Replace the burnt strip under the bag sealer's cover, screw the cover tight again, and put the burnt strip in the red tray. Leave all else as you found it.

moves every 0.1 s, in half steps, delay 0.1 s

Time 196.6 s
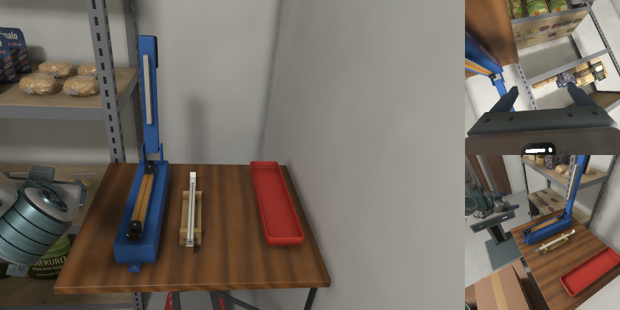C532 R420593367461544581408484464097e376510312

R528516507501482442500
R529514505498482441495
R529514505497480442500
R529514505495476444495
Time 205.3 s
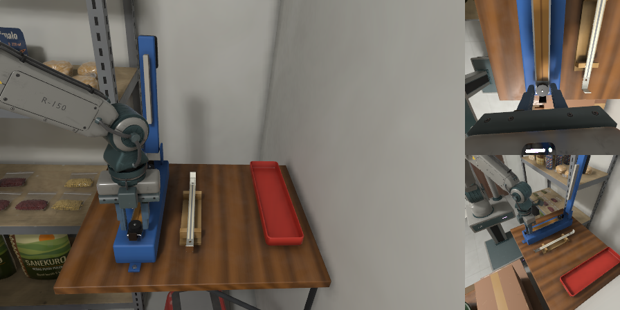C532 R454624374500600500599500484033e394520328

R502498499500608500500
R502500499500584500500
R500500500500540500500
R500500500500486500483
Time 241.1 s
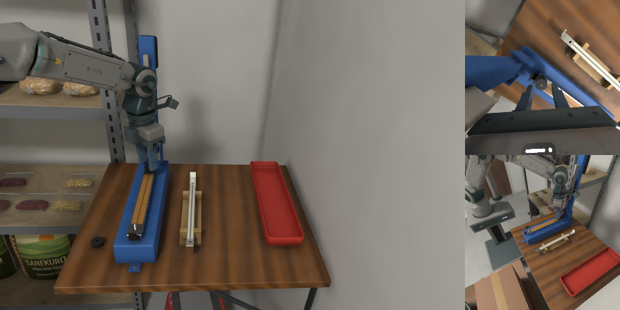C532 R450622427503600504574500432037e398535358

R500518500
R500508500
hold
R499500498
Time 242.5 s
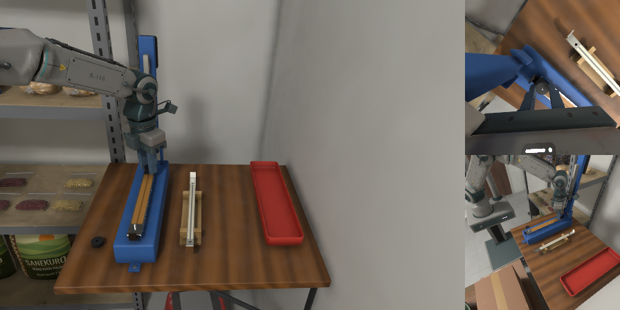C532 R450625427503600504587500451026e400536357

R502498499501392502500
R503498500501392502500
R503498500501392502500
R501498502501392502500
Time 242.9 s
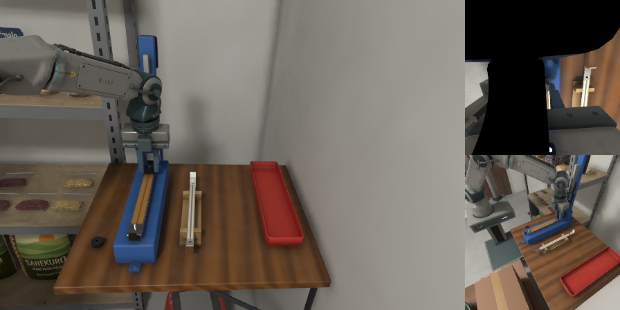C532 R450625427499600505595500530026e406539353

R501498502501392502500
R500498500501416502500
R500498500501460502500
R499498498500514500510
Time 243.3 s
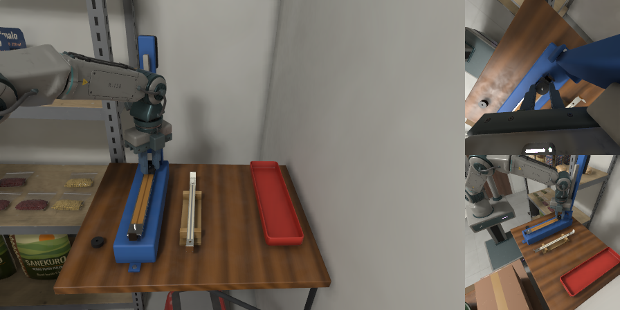C532 R451625427496600503564500577026e410542351

R499498498500566500507
R497498500500598500500
R497500500500608500500
R497502500500608500500
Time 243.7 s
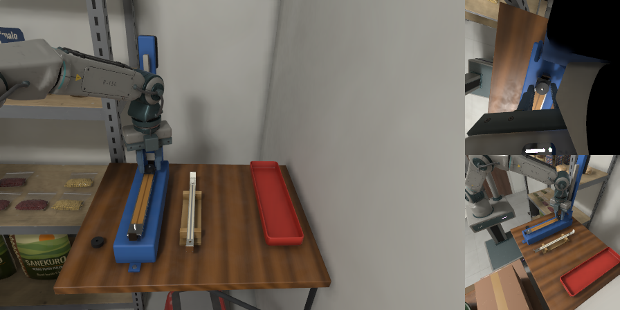C532 R450625427499600505597500525033e406538353

R499500498500608500500
R499500498500608500500
R497500500498608501500
R498500501498584501500
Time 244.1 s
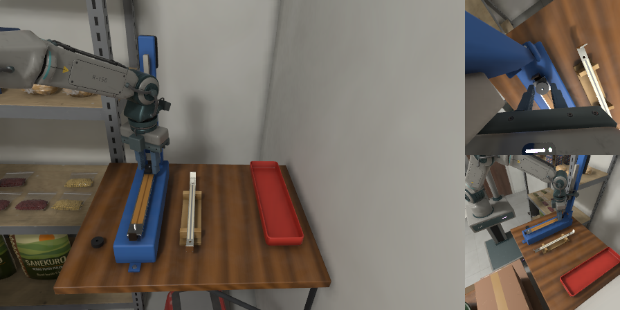C532 R450625427503600504585500447033e399536357

R500498500500540500500
R502498499500486500483
R502500499500432500500
R502500499500402500500e532510476
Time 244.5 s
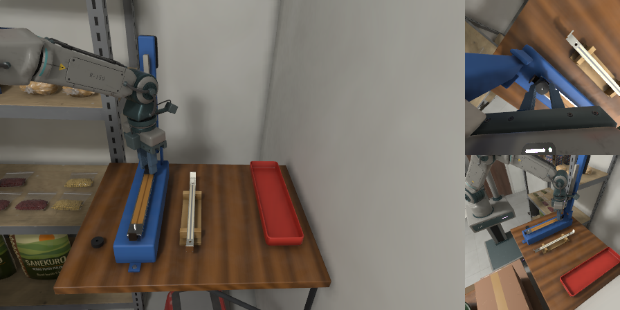C532 R450624427502600504587500451026e399536357

R502500499500392500500
R503500500500392500500
R503500500501392502500
R501500502501392502500
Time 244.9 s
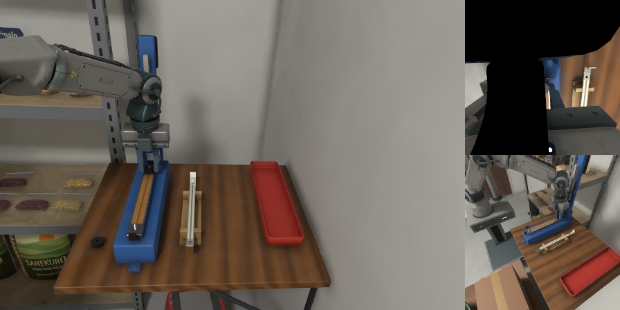C532 R450625427498600504592500540026e407539353

R501500502501390502500
R500500500501416502500
R500500500501460502500
R499500498501514502510
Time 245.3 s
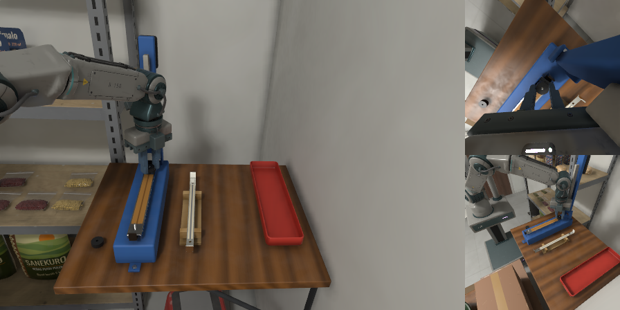C532 R451625427496600503564500577026e411542351

R499500498500568500507
R497500500500598500500
R496498501500608500500
R499500498500608500500
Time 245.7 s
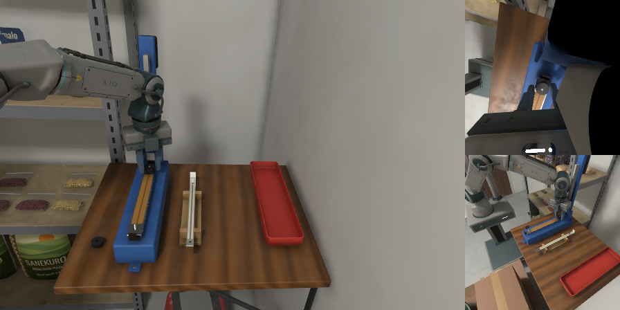C532 R450624427499600505599500515033e406539353

R499500498500608500500
R497500500500608500500
R497500500498608501500
R498500501500584500500
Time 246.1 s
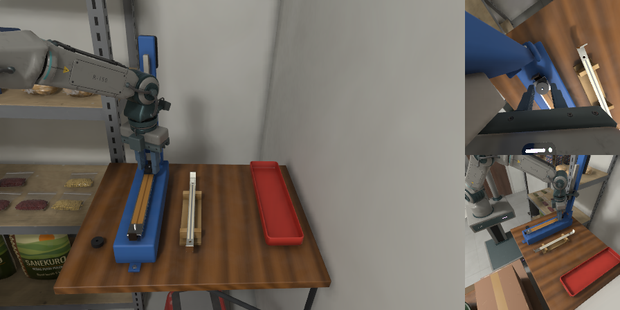C532 R450625427503600504580500440033e399536357

R500498500500540500500
R500498497500486500483
R502500499500432500500
R502500499500402500500
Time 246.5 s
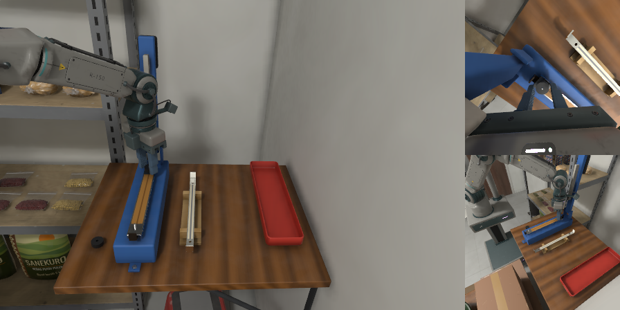C532 R450624427503600504587500451026e400536356

R503500500500392500500
R503500500500392500500
R503500500501392502500
R501500502501390502500
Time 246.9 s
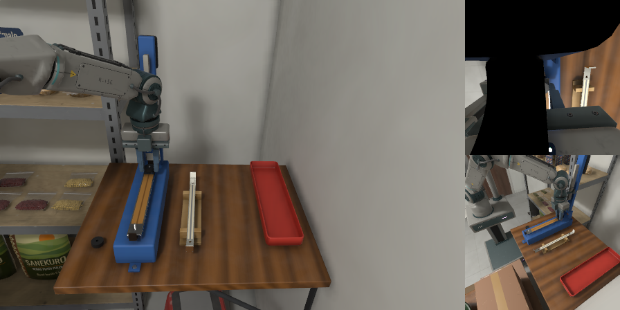C532 R450624427498600505595500530026e406539353

R501500502501390502500
R501500502501416502500
R500500500501460502500
hold
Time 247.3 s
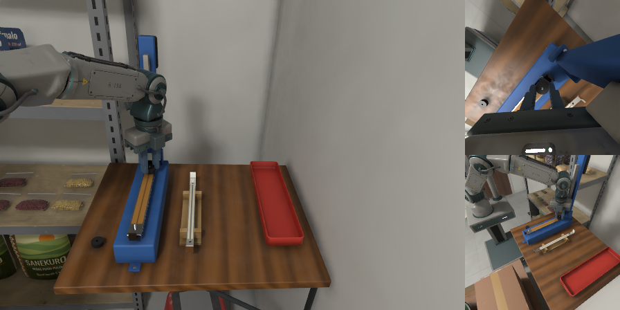C532 R451625427496600503562500578026e410542351

R500500500500500500500
hold
R497500500500526500510
R497500500500568500507
R497500500500598500500
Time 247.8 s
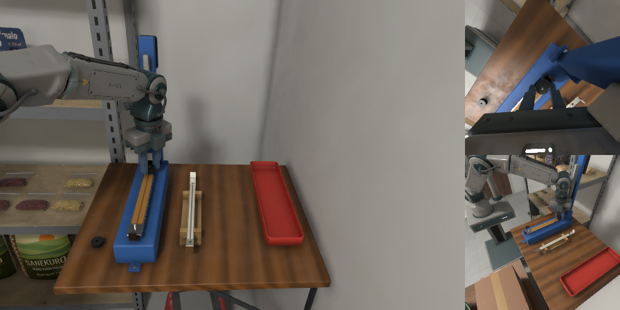C532 R450625427496600504573500568036e409541352

R499500498500608500500
R499500498498608501500
R499500498498608501500
R498500501499608498500
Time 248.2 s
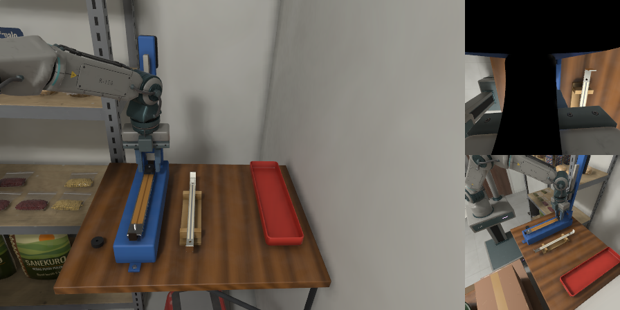C532 R450625427500600505600501495033e403537355

R497498500499608498500
R497498500500584500500
R500500500500540500500
R502500499500486500488e511504492
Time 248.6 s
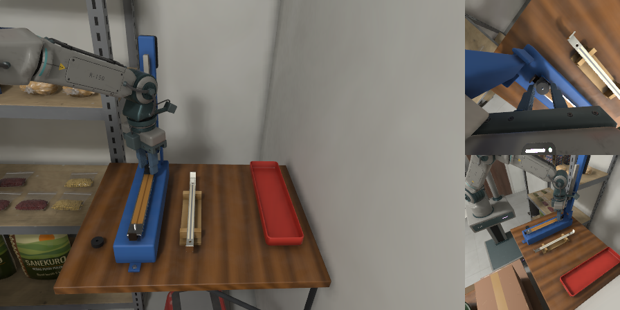C532 R450624427504600504574500433033e398535358

R502500499500432500500
R502498499501400502500
R502498499501392502500
R503498500500392500492
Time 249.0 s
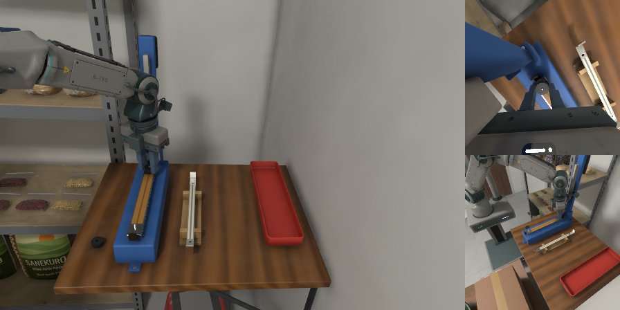C532 R450625427500600505599500490026e403537354

R503498500500392500500
R503498500501392502500
R501498502501392502500
R501498502501416502500
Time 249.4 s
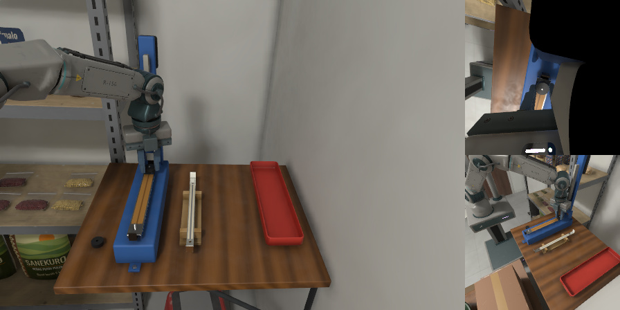C532 R450625427497600503575500566026e410542351

R500498500501460502500
R500498500500514500510
R499498498500568500507
R499498498500598500500
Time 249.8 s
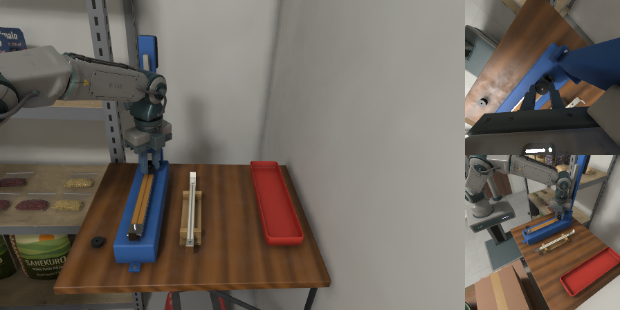C532 R451624427497600504573500569036e409541351

R496500498500608500500
R497502500500608500500
R497500500500608500500
R497500500500608500500
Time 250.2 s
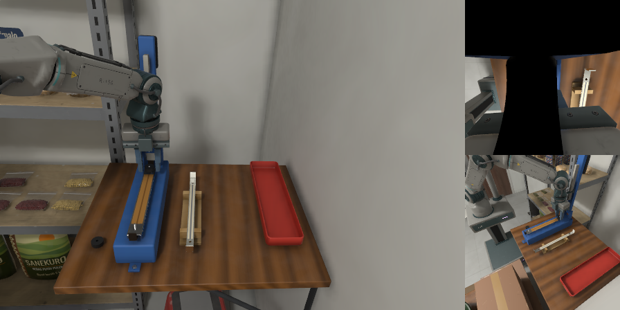C532 R450625427501600505599500485033e403537354

R497500500498608501500
R498500501498584501500
R500498500500540500500
R502498499502486499488
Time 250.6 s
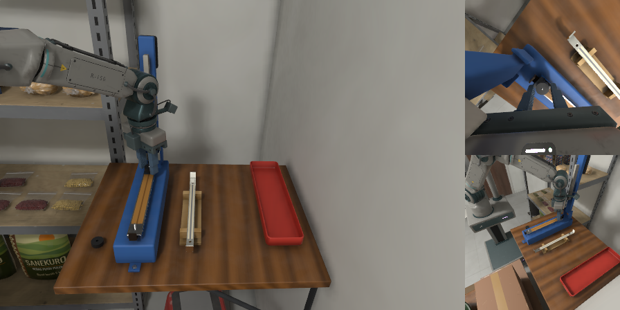C532 R450625427503600504575500433033e398535358

R502500499500432500500
R502502499500402500500
R502502499500392500492
R502500499500390500500
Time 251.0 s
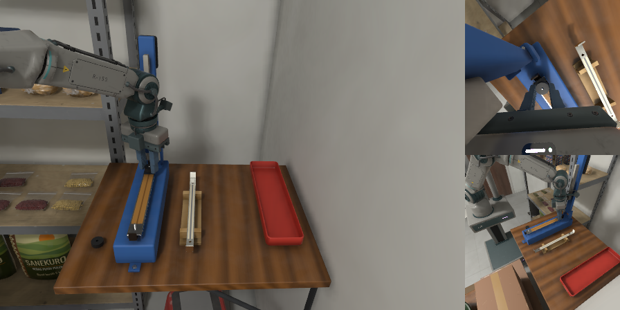C532 R450624427501600505598500479026e403537354

R503500500501392502500
R503500500501392502500
R501500502500390500500
R501500502500416500500
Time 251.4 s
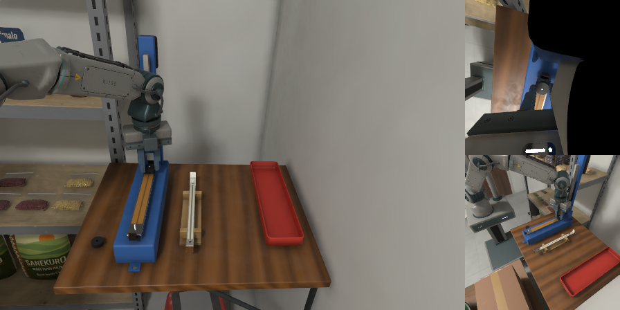C532 R450624427497600503575500566026e409541352

R500500500501460502500
R500500500501514502510
R499500498500568500507
R499500498500598500500
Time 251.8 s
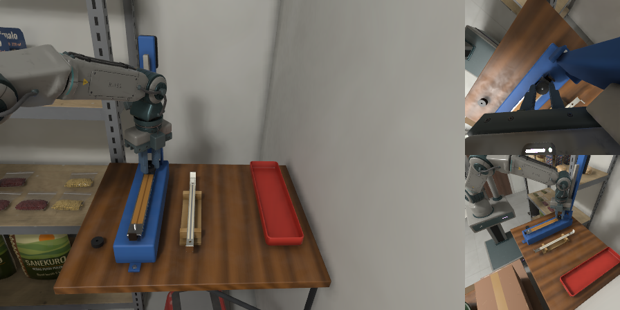C532 R451624427497600504579500561033e409541352

R497500500500608500500
R499500498500608500500
R497500500498608501500
R497500500498608501500
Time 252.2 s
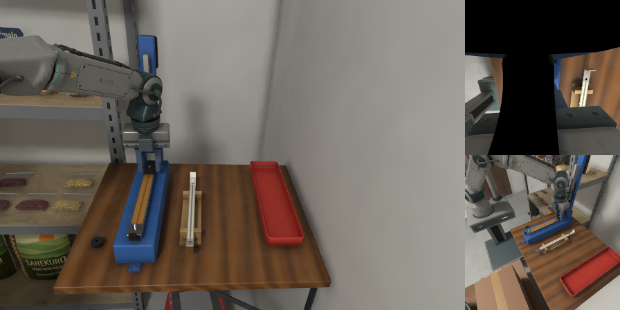C532 R450625427500600505600500495033e402537355

R497500500499608498500
R500500500499584498500
R500498500500540500500
R502500499501486502488
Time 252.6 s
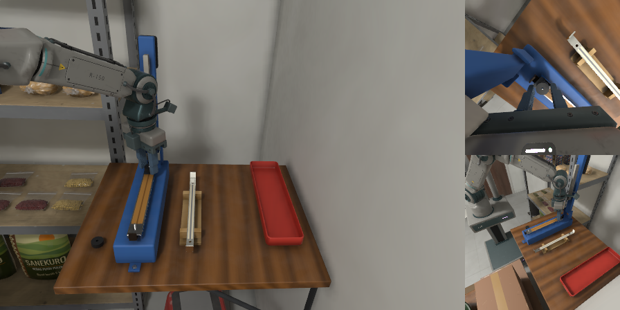C532 R450624427504600504575500433033e398535358

R502500499500432500500e526506481
R502500499500402500500
R502500499500392500500
R502500499500390500492
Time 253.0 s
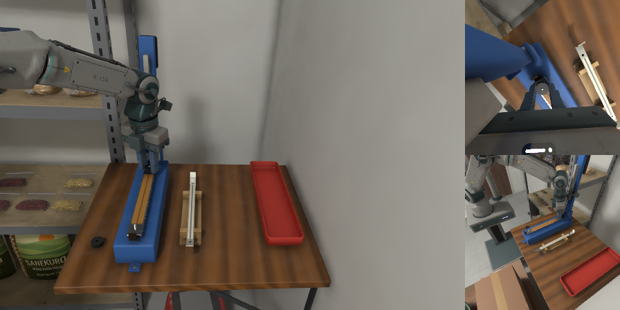C532 R450624427501600505598500479026e404537354

R502498499501392502500
R502498499501392502500
R503498500500392500500
R502498499500416500500
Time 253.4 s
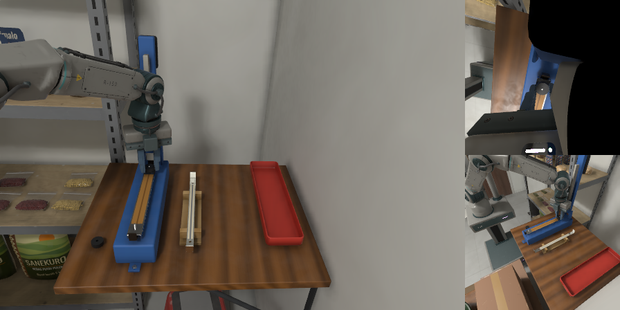C532 R450624427497600504582500558025e410542351

R500498500501460502500
hold
R500498500500500500500
hold
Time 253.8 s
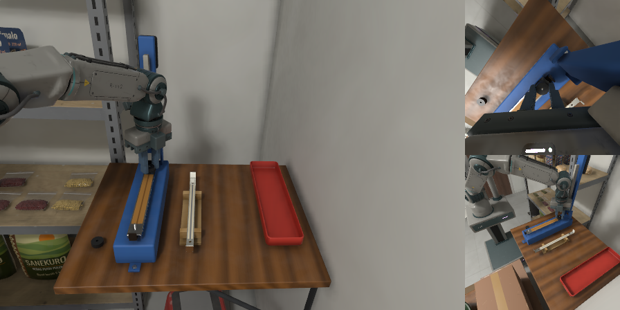C532 R450624427496600503562500578025e411543351

R499498498500524500510
R499498498500568500507
R499500498500598500500
R497500500500608500500
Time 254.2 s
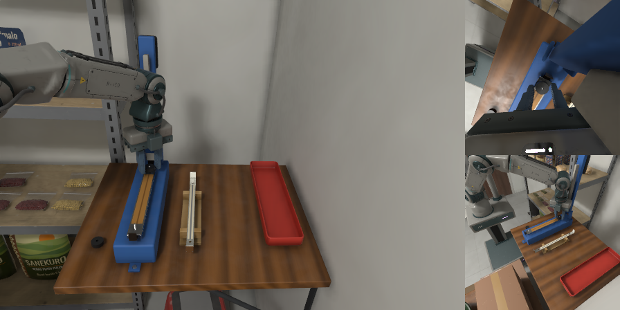C532 R450624427497600505589500545032e408540352

R497500500500608500500
R497500500498608501500
R497500500498608501500
R498500501499608498500
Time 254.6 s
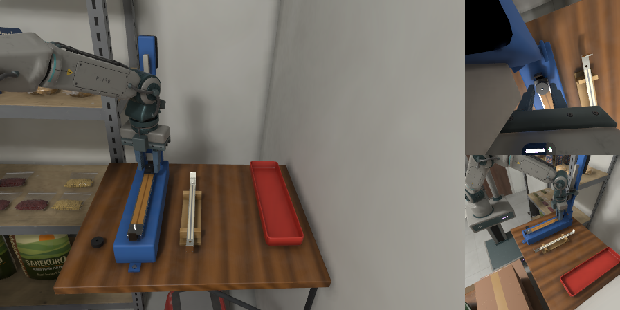C532 R450624427501600505594500465032e401536355

R498500501499584498500
R500500500500540500500
R500500497500486500488
R500498497500432500500
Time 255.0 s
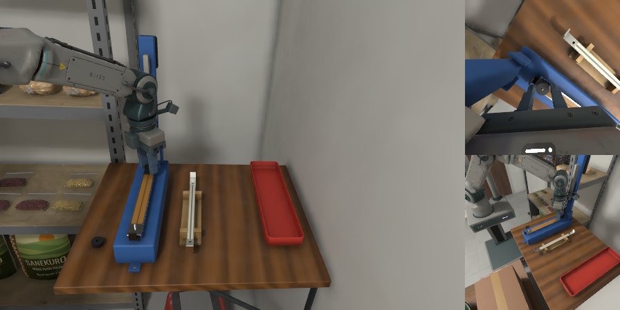C532 R450624427503600504582500443025e399535357

R502498499500402500500
R502498499501392502500
R503498500501392502500
R503498500500392500493
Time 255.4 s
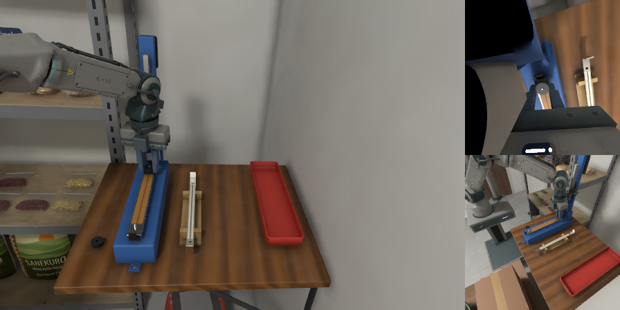C532 R450624427499600505599500510025e405538353

R503498500502392499504
R501498502503392500500
R502498499501416502500
R500498500500458500500
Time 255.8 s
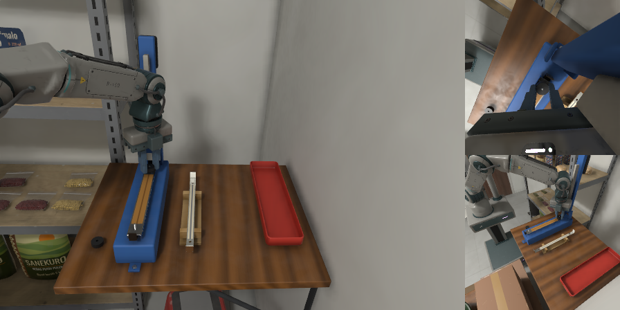C532 R450625427496600503563500577024e410542351

R500498500500514500510
R499498498500568500508
R496500498500598500500
R497500500500608500500
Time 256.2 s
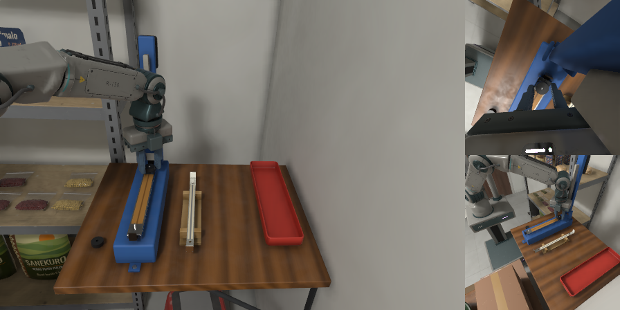C532 R450624427498600505594500535032e407539352

R499500498498608501500
R499500498498608501500
R498500501499608498500
R498500501499608498500
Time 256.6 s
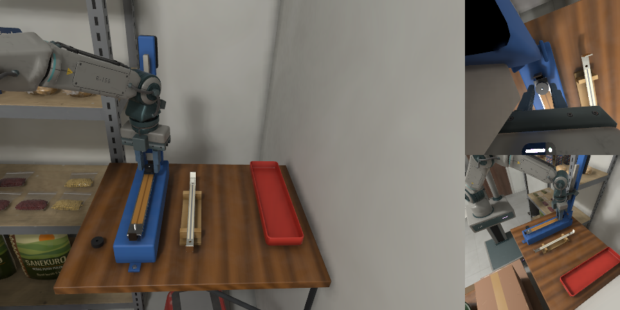C532 R450624427502600505594500465032e401536356

R497500500500584500500
R499500498500540500500
R502500499500486500488
R502500499500432500500e526508481
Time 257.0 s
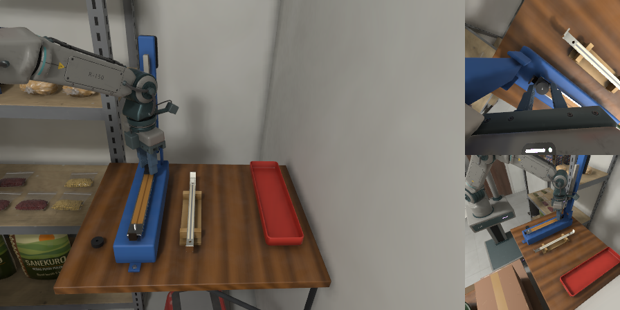C532 R450624427503600504582500443024e398535358

R502500499501402502500
R502500499501392502500
R502500499500390500494
R503498500500392500500
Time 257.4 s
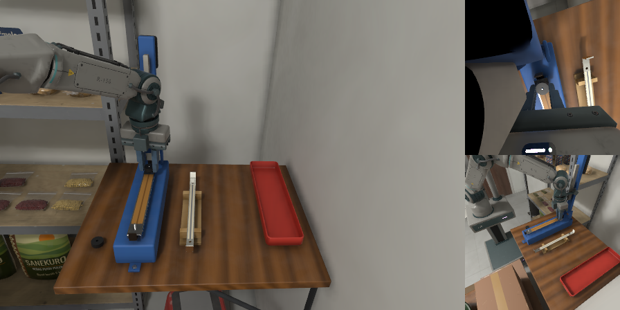C532 R450624427499600505599500511024e405538353

R503498500500392500500
R501498502501392502500
R501498502501416502500
R500498500501460502500
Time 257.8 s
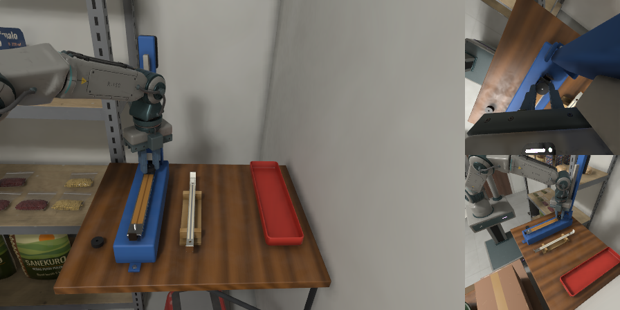C532 R450624427496600503566500575024e411542351

R500498500501514502510
R499498498500568500508
R499500498500598500500
R496500498500608500500
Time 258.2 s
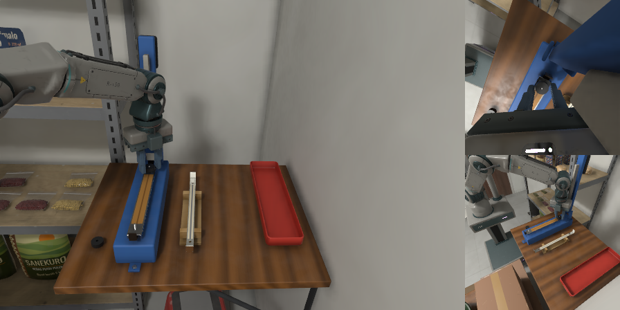C532 R450624427498600504589500545032e408540352

R497500500500608500500
R497500500500608500500
R497500500500608500500
R497500500500608500500
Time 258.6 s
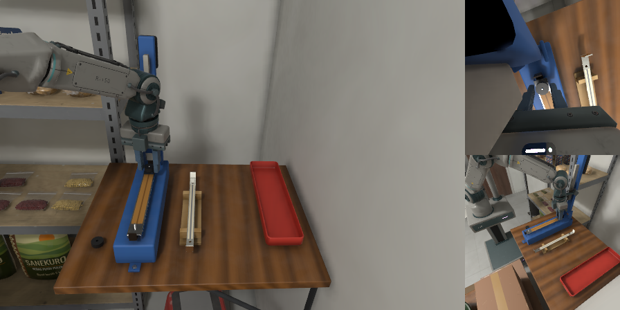C532 R450624427502600505594500465032e401536355

R498500501500584500500
R500500500500540500500
R502500499500486500488
R502498499500432500500
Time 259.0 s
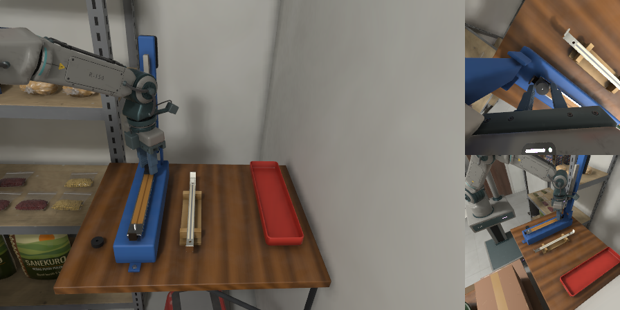C532 R450624427503600504578500438027e399535357

R502498499500402500500
R502498499500392500500
R503498500500392500500
R503498500500392500494
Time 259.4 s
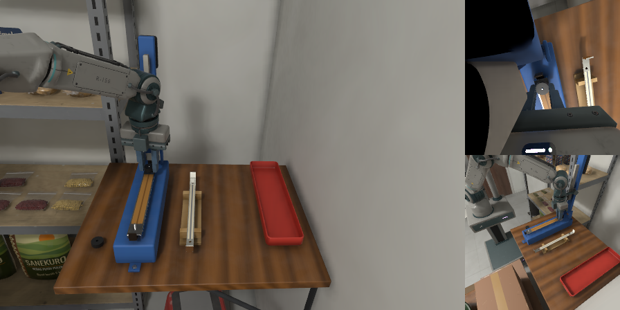C532 R450624427499600505598500520024e405538353

R503498500501392502500
R501498502501390502500
R501498502500416500500
R500498500500460500500
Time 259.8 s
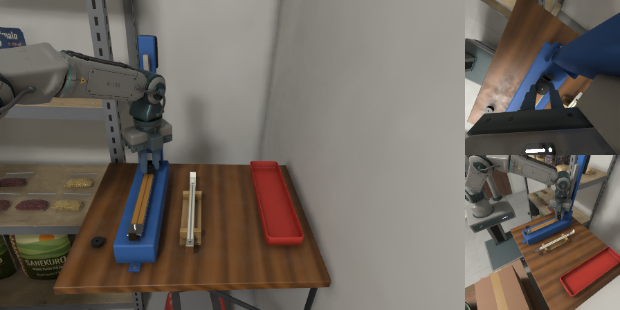C532 R451624427496600503566500575024e410542351

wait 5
R499496498
hold
hold
R499496498500546500510
